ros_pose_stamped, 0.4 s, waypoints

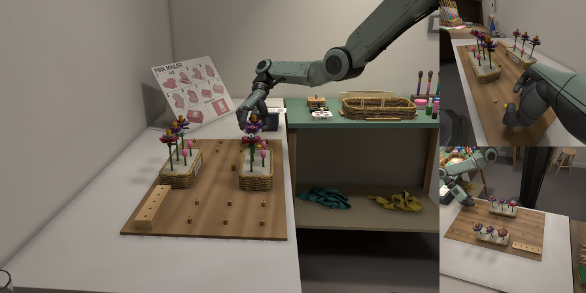R 615 58 842, -43 16 -89, 26 96 5, 17, tips 22 30 129, 23 80 131, 8 52 89, -13 49 80. Base. Camera -197 1060 1261, 67 -66 -34, -72 -70 -4
pose: {position: {x: 0.6146, y: 0.0580, z: 0.8421}, orientation: {x: -0.123, y: -0.964, z: -0.053, w: 0.228}}
gripper: {position: 0.0174}
thumb: {thumb_x: 0.0218, thumb_y: 0.0299, thumb_z: 0.1287}
index: {index_x: 0.0229, index_y: 0.0804, index_z: 0.1306}
middle: {middle_x: 0.0080, middle_y: 0.0524, middle_z: 0.0891}
ring: {ring_x: -0.0133, ring_y: 0.0487, ring_z: 0.0795}
base: {forward: 0.0000, left: 0.0000, turn_left: 0.000}

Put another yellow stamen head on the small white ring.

gripper: {position: 0.0112}
thumb: {thumb_x: 0.0229, thumb_y: 0.0349, thumb_z: 0.1280}
index: {index_x: 0.0241, index_y: 0.0747, index_z: 0.1296}
middle: {middle_x: 0.0080, middle_y: 0.0524, middle_z: 0.0870}
ring: {ring_x: -0.0133, ring_y: 0.0487, ring_z: 0.0775}
base: {forward: 0.0003, left: 0.0000, turn_left: 0.000}
